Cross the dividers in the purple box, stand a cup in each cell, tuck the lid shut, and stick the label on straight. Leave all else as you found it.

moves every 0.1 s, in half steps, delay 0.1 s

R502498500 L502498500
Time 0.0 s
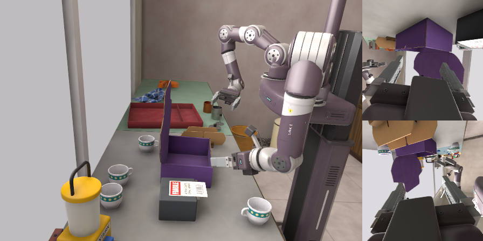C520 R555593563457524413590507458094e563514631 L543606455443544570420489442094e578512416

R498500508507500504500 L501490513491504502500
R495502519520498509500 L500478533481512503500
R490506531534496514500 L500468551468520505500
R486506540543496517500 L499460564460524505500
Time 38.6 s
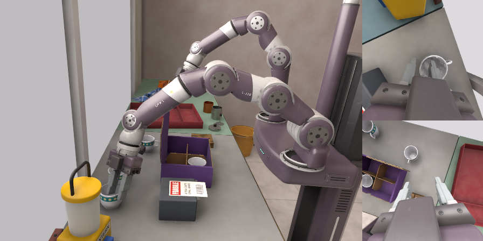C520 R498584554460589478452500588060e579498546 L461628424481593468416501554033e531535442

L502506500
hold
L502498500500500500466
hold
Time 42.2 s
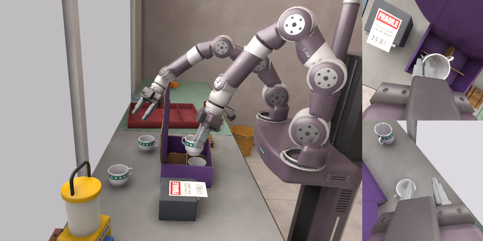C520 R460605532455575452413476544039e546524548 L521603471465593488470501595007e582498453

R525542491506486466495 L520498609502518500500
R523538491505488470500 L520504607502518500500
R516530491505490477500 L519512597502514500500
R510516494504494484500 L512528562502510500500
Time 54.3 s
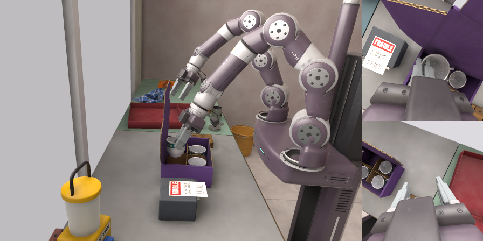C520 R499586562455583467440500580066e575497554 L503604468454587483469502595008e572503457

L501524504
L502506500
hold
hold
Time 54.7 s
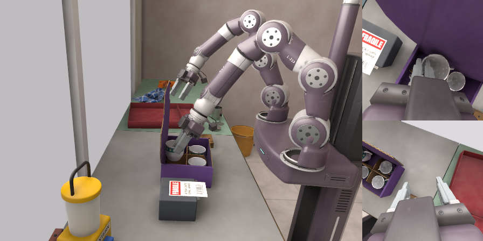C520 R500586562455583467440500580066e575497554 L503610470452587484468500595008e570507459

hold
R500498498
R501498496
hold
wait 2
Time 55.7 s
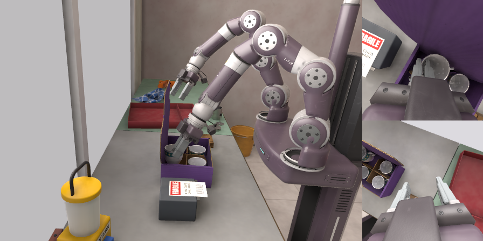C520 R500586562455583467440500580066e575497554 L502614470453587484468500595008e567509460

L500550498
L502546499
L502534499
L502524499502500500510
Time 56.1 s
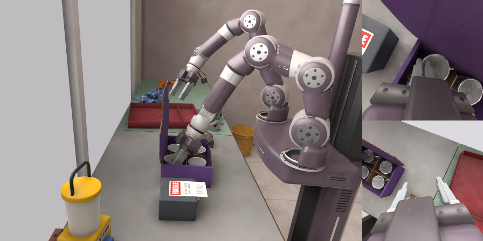C520 R499586562455583467440500580066e575497554 L502626469453587484467500595008e563517462

L502512499
L502504499500500500500
hold
L502494500
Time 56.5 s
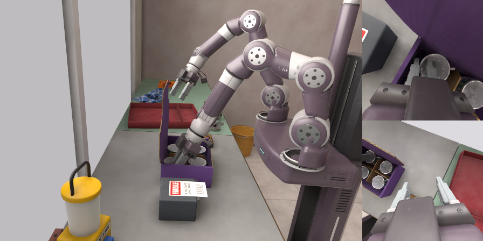C520 R499586562455583467440500580066e575497554 L502629469453587484467500595018e562520462

L502472499
L500450498
L500432498500502500500
L503426497499504496500
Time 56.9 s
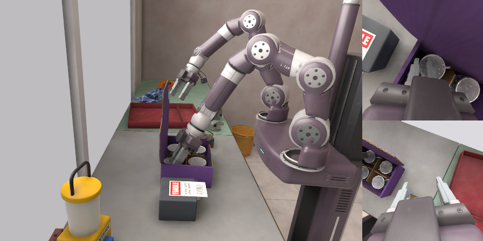C520 R499586562455583467440500580066e575497554 L502622470453587484468500595018e564516461

L509426490495512485500
L512426484492522473500
L517430481495532470500
L519430482499540469500
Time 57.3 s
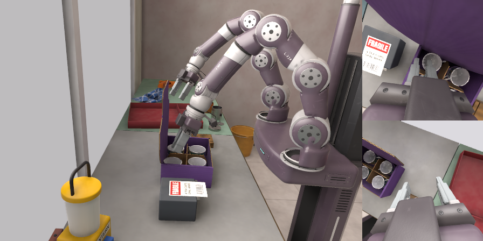C520 R499586562455583467440500580066e575497554 L504606468463592486480507598018e568503457

R503496497 L518430484507544477500
L518432486516546485500
L516440483518548494500
L514450483518548500518
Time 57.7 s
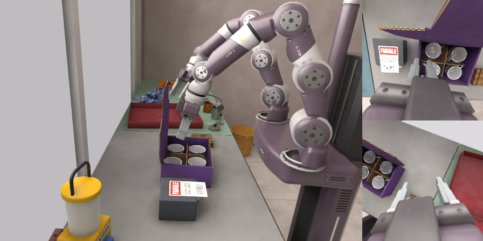C520 R499586562455583467440500580066e575497554 L507591464475597503513500599018e575495449

L513474478516546510500
L514496476513546522527
L514516475510540529500
L514528475509534533512
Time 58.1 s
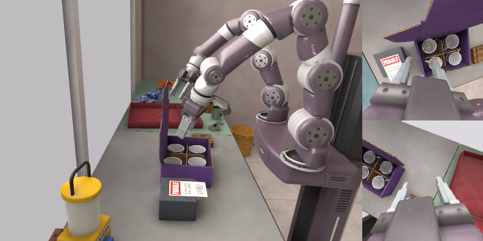C520 R499586562455583467440500580066e575497554 L510588460470592524546492588054e582493443

L512530474507528530500
L509526478504522526500
L505514489503512515500
hold
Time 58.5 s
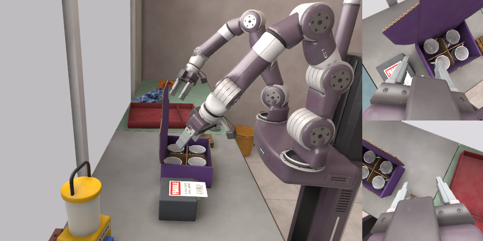C520 R499586562455583467440500580066e575497554 L512594456457583535563499578066e585495440

L502498500
hold
hold
hold
B496500500
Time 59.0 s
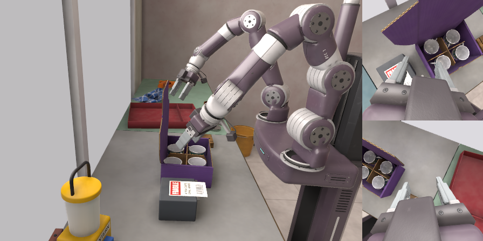C520 R499586562455583467440500580066e575497554 L512594456457583536563499578066e585496440

B484499502
B468498503
L513492499500500502500 B455497505
B449497505
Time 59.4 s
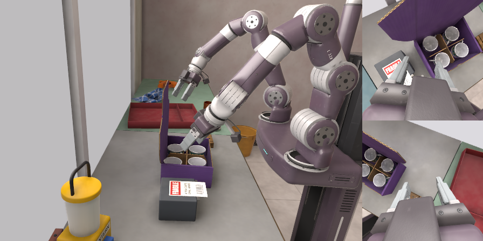C520 R502587561456583467440500580066e581497553 L515595455457583536563499578066e592496440

B450497505
B460498504
B475498503
L490504499
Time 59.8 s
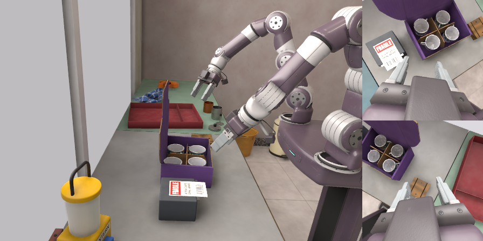C520 R526585560455583466439499579066e600497553 L541593454456583535562500579066e613496440

hold
hold
hold
hold
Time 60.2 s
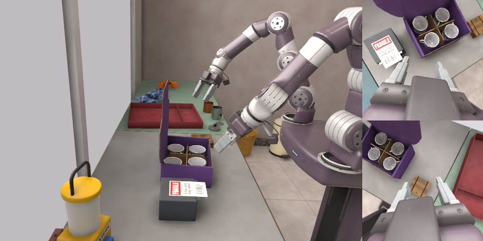C520 R527587560456583466439500579066e602497554 L541594454456583534561500579066e615496440

hold
hold
hold
hold
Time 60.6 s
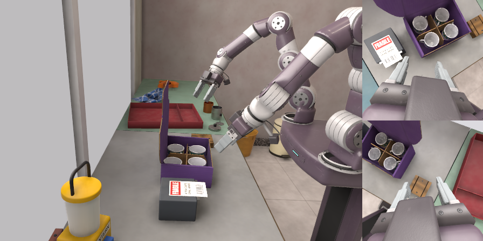C520 R527586560456583466439500579066e603497554 L542594454456583535561500579066e615496440

R502506499e500508500 L502506499e500508500
R504514499e500516500 L502514499e500516500
R502512500e502516500 L502514499e502516500
hold
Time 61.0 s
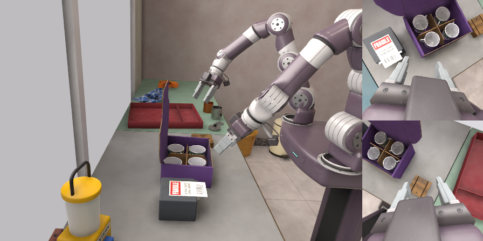C520 R527588560456583466439500579066e603499554 L542596454456583535561500579066e615498440

hold
R502498499 L502498500
hold
hold
R487494486 L476488496
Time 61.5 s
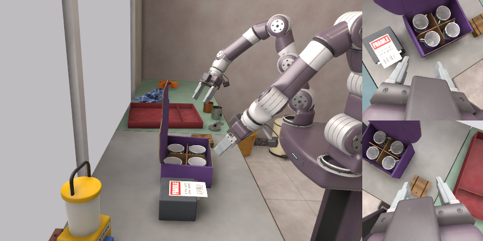C520 R527589560456583466439500579066e603500554 L542596454456583535561500579066e615499440

R468486473498500500500 L446476492
R448482460 L419468488502502500500
R438480451498502500500 L405464486
R431476445496502501500 L398462486504502499500
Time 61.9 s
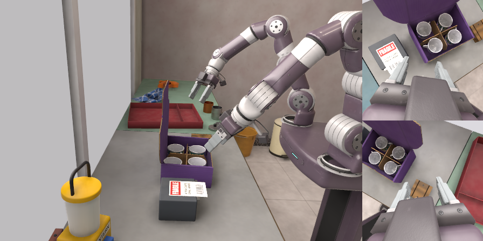C520 R521587555456583465439501579066e600501552 L531592453456583535562499579066e609499439

R431474445496502501503 L398460486
R433474448 L400458487
R435474448498500501500 L402458487501500502500
R447478458496500501500 L416464489
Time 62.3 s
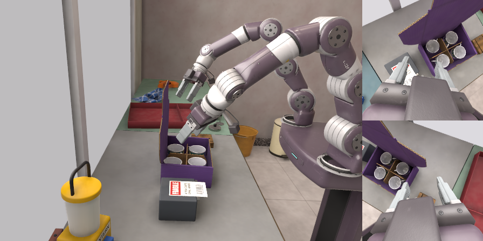C520 R505582544457583465440502580069e592504548 L509584450458583537563497578066e594503437

R461484467 L434472491501500502500
R478488482 L462482496501500502500
hold
hold
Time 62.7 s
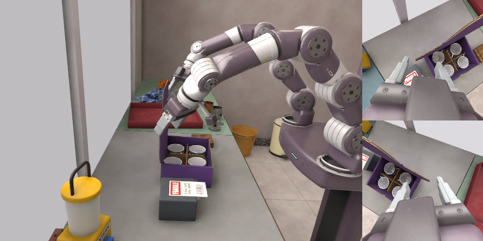C520 R496579537457582464440504580069e586508546 L495579448458583538563496578066e584509435

hold
hold
hold
hold
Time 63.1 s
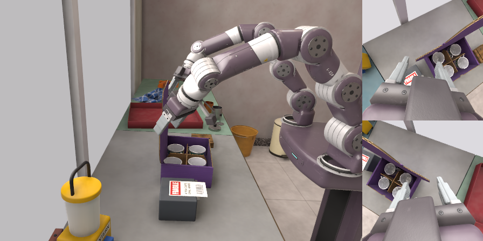C520 R496579537456582463440504580069e586508546 L495579448457582538563497578066e584509435

R501498502
hold
hold
hold
R498514493 L495510505
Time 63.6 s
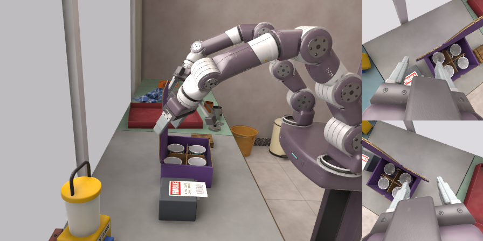C520 R496579537456582463440504580069e586508546 L495579448457582538563497578066e584509435

R493528488 L488524514
R487536484 L485532517
R486536484500502500491 L483532516500500500491
R486534484 L486532515
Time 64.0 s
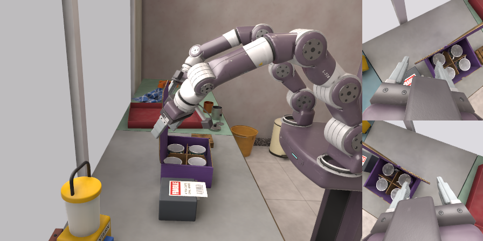C520 R494584535456582463440504580069e583510546 L492583450458582538563497578066e581511436

R489528487500502500485 L488526514502498500478
R498514493500504500500 L498514508500494500500
R511502499500510500495 L510502502500488502496
R520496501502518500500 L521494499500482502500
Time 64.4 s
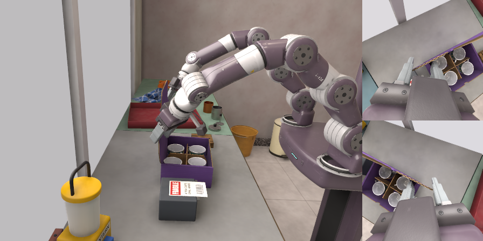C520 R491590532456582464441504581046e580513544 L489589453458582537562496579044e578514437

R525494498502522500494 L524492502500476500493
R526492494502526500500 L525492506498474500500
R528494487500528500495 L528492513498472500495
R530494481500530500500 L529492518500470500500
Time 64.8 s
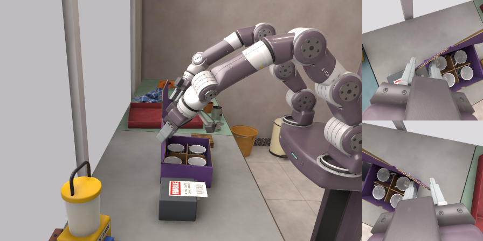C520 R496590533451583473455502590036e586508542 L494589453451583528547498588034e584510439

R528492478500532500493 L528492521500468500494
R527492476502534500500 L525492525498468500500
R523492473502534500495 L522490526498468500494
R518492471500532500500 L518490527498468501500
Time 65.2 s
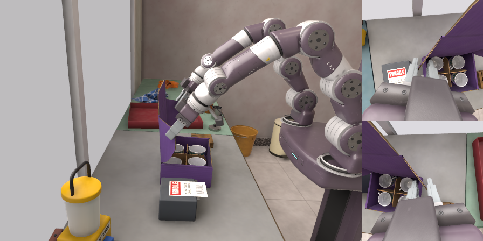C520 R501589529446583487478501597024e592503537 L499588457447583516526498597024e590505444

R514492470500530500494 L515492529498470501495
R509492471502528500500 L509492529500474500500
R505494472502524500497 L506494524500476500497
R502494478500520500500 L503496519500478500500
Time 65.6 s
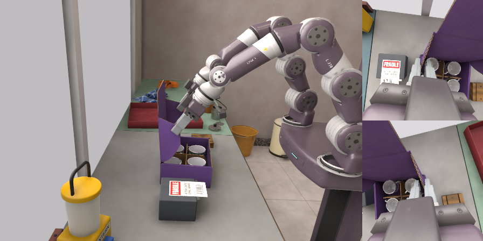C520 R504588523444583500500500600014e595502531 L502587462444583502504500600013e593504450

R503496482500516500500 L504496517500482500500
R502496490500510500500 L503496511
hold
L502498500500500502500
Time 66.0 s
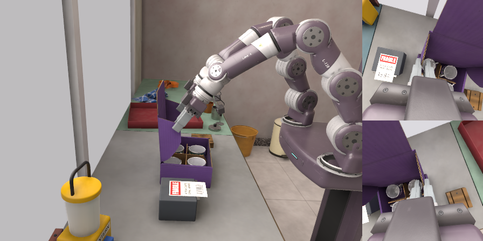C520 R504588519444583507512499599011e594503528 L502587466445583495492500600011e593504453

R502498499500500500489 L502498500500500502489
hold
hold
hold
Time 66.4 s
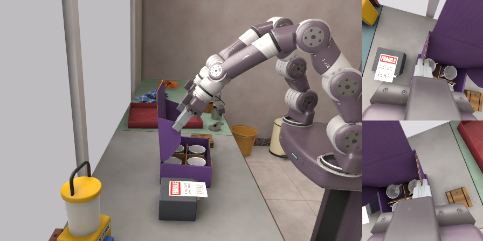C520 R504587519445583508513499599002e594503528 L502586466444583495492501600002e593504453

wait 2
R510500501500502502500 L510500501
R518504501499502504500 L518504501501502502500
R527508499497502503500 L527510501501502502500
R532514498497502503500 L535514501501500502500
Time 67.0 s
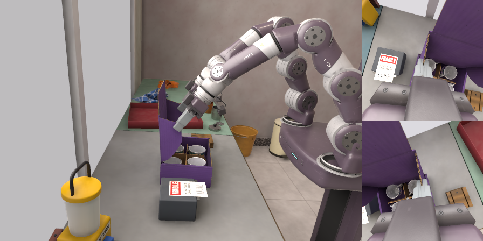C520 R505588519443582508513499599002e595502528 L503587466442581495493500600002e594504453

R537520499497502503500 L539522502504500501500
R544528499496500501500 L543528501504500501500
R548536498496500501500 L547538502504500499500
R550544498496500499500 L549546502505500497500
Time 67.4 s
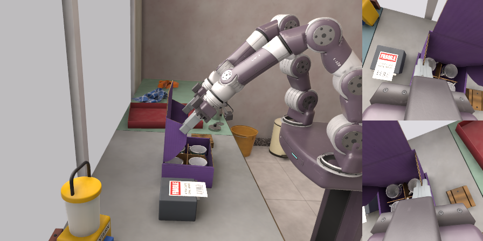C520 R510589519437577508513501599002e599500528 L509588465436576497493499600002e600503452

R552552499494500499500 L551554503505500497500
R549558500494498499500 L547560502505502497500
R545558503497492497500e500514502 L542562498502508499500e518534492
R538558506500488498500e491504502 L534564494499512498500e510524494
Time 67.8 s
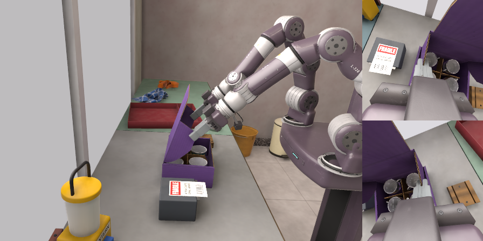C520 R519596518431572507513503599003e603502527 L517595465431572498493496600002e609510450

R532558506503488497500e485504500 L529564493495512497500e492510500
R523554506502490499500 L525560492495510497500
R513540507504494509500 L510542494496506509500
R509526506501500521500 L491510502497502526500
